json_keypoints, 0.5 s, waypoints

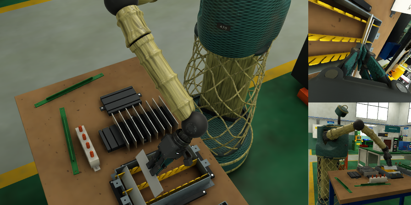R 859 8 111, 48 -40 -78, 64 -46 62, 2. Base. Camera 1397 291 1166, -58 -30 -76, -46 89 0
{"arm": {"points": [802.1, 56.2, 204.5, 852.2, 13.2, 103.7, 866.4, 3.0, 117.5]}, "base": [0.0, 0.0, 0.000]}

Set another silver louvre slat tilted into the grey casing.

{"arm": {"points": [806.1, 62.0, 198.0, 859.3, 17.5, 99.5, 871.8, 8.5, 112.4]}}
